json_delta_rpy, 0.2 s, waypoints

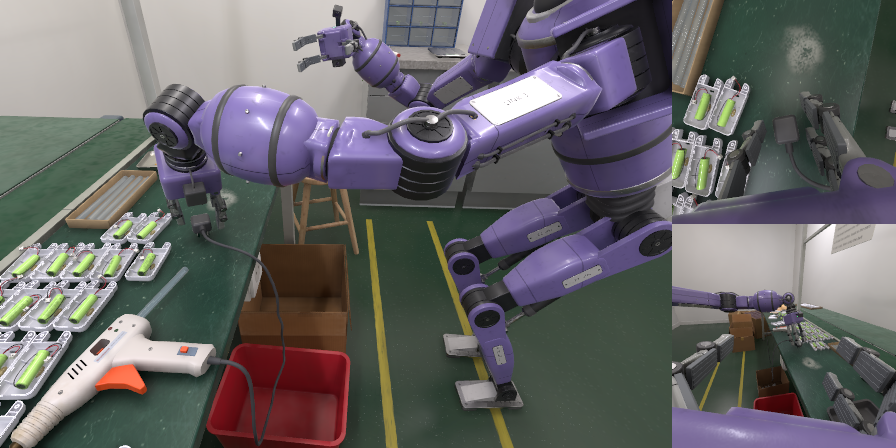R 591 -215 1026, 27 96 -7, 94 -27 -19, 128. L 811 216 806, 19 -41 -89, -90 -43 0, 57. Camera 539 816 1195, 0 -83 -56, -100 -2 2

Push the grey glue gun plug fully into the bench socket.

{"right": {"position": {"x": 0.1, "y": 0.0, "z": -0.1}}, "left": {"position": {"x": 0.3, "y": 0.0, "z": 0.4}, "rotation": {"roll": 0.0, "pitch": -0.3, "yaw": 0.0}}}
